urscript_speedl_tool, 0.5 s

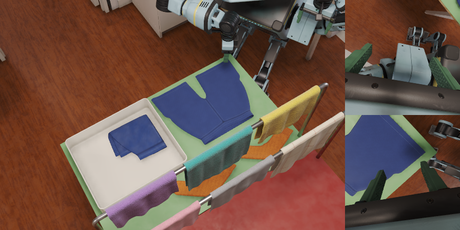R 182 1450 1127, 0 100 1, 7 -1 100, 67. L 525 1262 1115, 0 100 1, -85 -1 53, 110. Base. Camera 2372, -4 87 49, 100 4 0

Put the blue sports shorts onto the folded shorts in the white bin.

speedl(in_tool([-0.005, 0.024, 0.059, 0.00, 0.00, 0.68]), a=5) # right
rq_move(121) # right
speedl(in_tool([0.000, 0.000, 0.000, 0.00, 0.00, 0.00]), a=5) # left
rq_move(0) # left
set_base([0.000, 0.000, 0.000])
